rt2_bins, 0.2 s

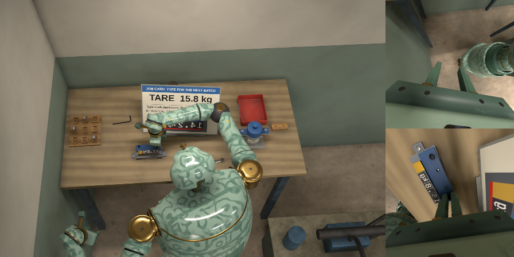R 497 -9 55, 0 -1 -100, 84 -54 0, 8. L 258 419 45, 26 -34 -90, -75 -66 3, 41. Base. Camera -379 330 1841, 42 -26 -87, -48 -88 2

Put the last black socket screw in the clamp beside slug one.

0 128 128 128 128 128 45 255 128 128 128 128 128 128 161 128 128 128
